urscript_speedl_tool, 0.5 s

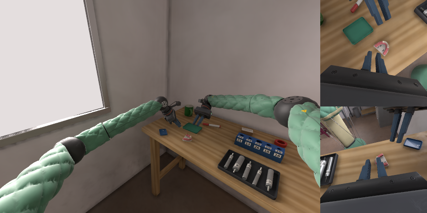R 242 447 761, -57 57 -59, -72 -1 70, 18. L 127 455 766, 59 79 15, 1 18 -98, 13. Camera 557, 0 39 92, 100 0 0

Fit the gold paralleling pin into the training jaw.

halt
